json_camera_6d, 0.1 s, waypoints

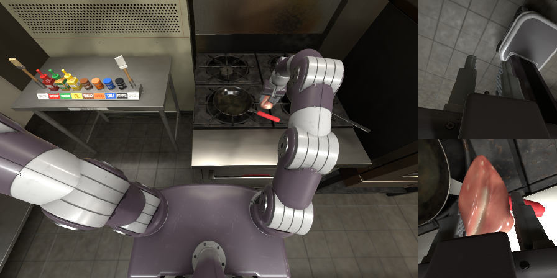R 294 -191 813, 4 34 94, 98 17 -10, 56. L -455 167 614, 0 50 87, 97 -23 13, 27. Base. Head 0 60. Camera 1689, 0 -50 -87
{"right": {"position": [0.294, -0.191, 0.813], "rotation": [0.196, -0.923, 0.331, 0.980, 0.172, -0.101], "gripper": 0.056}, "left": {"position": [-0.455, 0.167, 0.614], "rotation": [-0.259, -0.839, 0.479, 0.966, -0.226, 0.127], "gripper": 0.027}, "base": [0.000, 0.000, 0.000], "head": [0.001, 1.050]}

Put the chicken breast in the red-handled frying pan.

{"right": {"position": [0.208, -0.231, 0.856], "rotation": [-0.009, -0.963, 0.268, 1.000, -0.011, -0.008], "gripper": 0.054}, "left": {"position": [-0.456, 0.167, 0.614], "rotation": [-0.259, -0.839, 0.479, 0.966, -0.226, 0.126], "gripper": 0.027}, "base": [0.000, 0.000, 0.000], "head": [0.012, 1.044]}
